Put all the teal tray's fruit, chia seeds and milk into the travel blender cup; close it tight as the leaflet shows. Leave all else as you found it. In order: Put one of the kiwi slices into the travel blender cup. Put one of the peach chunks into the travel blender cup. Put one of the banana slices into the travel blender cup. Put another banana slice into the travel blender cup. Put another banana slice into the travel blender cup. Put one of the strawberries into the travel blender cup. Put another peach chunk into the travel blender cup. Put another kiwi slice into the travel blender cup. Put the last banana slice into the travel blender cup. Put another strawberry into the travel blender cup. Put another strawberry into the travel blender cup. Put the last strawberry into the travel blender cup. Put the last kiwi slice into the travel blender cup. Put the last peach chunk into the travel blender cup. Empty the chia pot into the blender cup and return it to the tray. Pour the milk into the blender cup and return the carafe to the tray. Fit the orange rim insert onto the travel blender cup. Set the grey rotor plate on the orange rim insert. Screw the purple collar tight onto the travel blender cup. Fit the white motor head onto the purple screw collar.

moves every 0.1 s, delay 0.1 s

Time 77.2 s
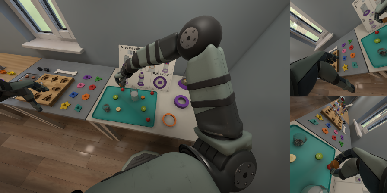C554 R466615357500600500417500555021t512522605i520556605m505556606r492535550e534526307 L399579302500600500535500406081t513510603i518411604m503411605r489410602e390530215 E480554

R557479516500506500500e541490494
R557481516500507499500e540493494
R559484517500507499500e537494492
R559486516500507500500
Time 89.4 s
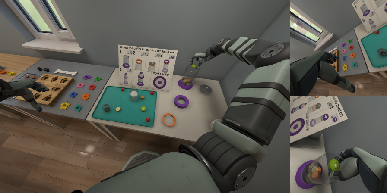C554 R588606393500600500453500588035t513515605i520563605m505563605r492535550e589538304 L399579302500600500535500406081t513510603i518411604m503411605r489410602e389530215 E480554

R498494498t500499500i500501500m500501500
R490489492t500497500i500504500m500504500
R480484483501498500500
R467485473t500497500i500502500r500499502e500475479
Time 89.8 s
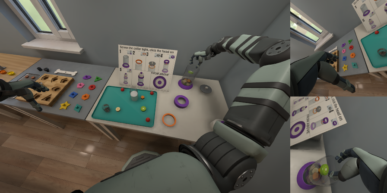C554 R585603390500600500453500588039t513514605i520566605m505565605r492535550e589536302 L399579301500600500535500406081t513510603i518411604m503411605r489410602e389530214 E480554

R457488465500498500500r500499504e499473475
R453490462r500499504
R451493461499498500500r500500503
R450495461r500500502
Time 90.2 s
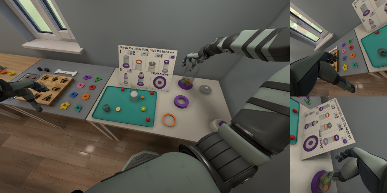C554 R566599376500600500451500587043t513512605i520567605m505567605r492534554e588524291 L399579302500600500535500406081t513510603i518411604m503411605r489410602e389530215 E480554

R451497462500498500500e483478483
R451499463500498500500e468475486
R449500464499498501500e458475489
R448503467499498501500e462482493
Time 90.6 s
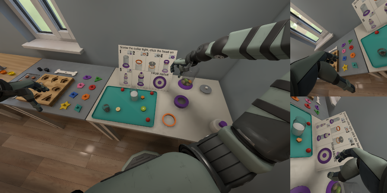C554 R544598360500600500448500586043t513512605i520567605m505567605r492534555e579513283 L399579302500600500535500406081t513510603i518411604m503411605r489410602e389530215 E480554

R446507469500498500500e468488497
R447510472500498500500e469492502
R447512474500498500500
R446515477500498501500
